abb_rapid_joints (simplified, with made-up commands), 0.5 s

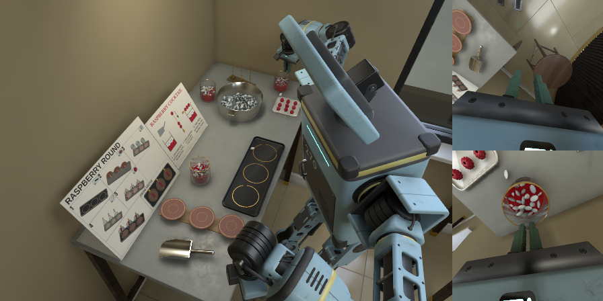R joints 86 133 -108 76 -80 63 -100, -105 -798 960, -12 -10 -99, 66 -75 -1, 8. L joints 123 62 -89 107 105 -105 48, 415 332 1183, 0 0 -100, -1 100 0, 27. Torso joints 498. Base. Camera 529 609 1970, -15 -66 -74, -98 20 1
T_ROB_R: MoveAbsJ [85.6,133.1,-108.2,76.2,-79.8,62.6,-100.4], v10, fine, tool0;
T_ROB_R: g_MoveTo 8.4;
T_ROB_L: MoveAbsJ [122.8,61.7,-89.4,107.1,105.2,-104.5,47.9], v10, fine, tool0;
T_ROB_L: g_MoveTo 27.3;
Set_torso [497.9];
Set_base [0.0,0.0,0.0];

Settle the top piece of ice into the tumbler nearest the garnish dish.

T_ROB_R: g_MoveTo 7.3;
